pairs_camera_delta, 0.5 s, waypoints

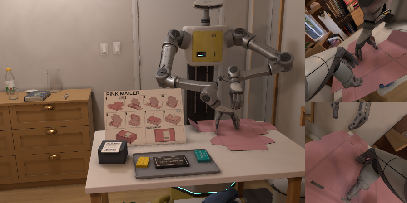R 430 149 1860, 5 97 24, 100 -5 3, 104, tips 9 -10 133, 25 113 135, 7 111 134, -11 114 131. L 501 29 1970, -5 99 15, -3 -15 99, 45, tips 14 -20 134, 25 -81 136, 6 -82 135, -11 -82 131. Base. Camera 633, -2 -97 -25

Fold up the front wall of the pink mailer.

R: position x=-2 y=+10 z=+3 rotation rx=+0.6 ry=-0.1 rz=+1.3 thumb thumb_x=+0 thumb_y=+1 thumb_z=+0 middle middle_x=-2 middle_y=+4 middle_z=+2 ring ring_x=+0 ring_y=+1 ring_z=+0 | L: position x=+26 y=-10 z=+40 rotation rx=-4.0 ry=+18.1 rz=+1.2 thumb thumb_x=+0 thumb_y=+0 thumb_z=+0 index index_x=+0 index_y=+0 index_z=+0 middle middle_x=+0 middle_y=+0 middle_z=+0 ring ring_x=-1 ring_y=+0 ring_z=+0 | base forward=+0 left=+0 turn_left=+0.0
